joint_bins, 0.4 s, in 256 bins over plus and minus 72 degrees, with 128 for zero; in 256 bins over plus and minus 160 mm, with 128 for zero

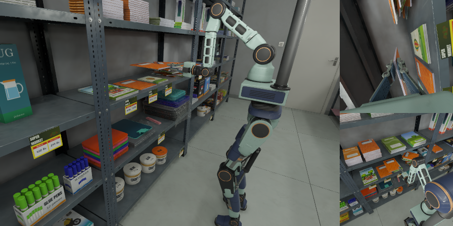R joints 4 49 6 135 3 -94 85, 616 6 1070, 100 -4 1, 1 0 -100, 7. Torso joints 428. Base. Camera -38 1193 1263, 44 -82 -38, -87 -49 5

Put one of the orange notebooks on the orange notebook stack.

115 130 143 126 147 125 119 0 128 128 128 128
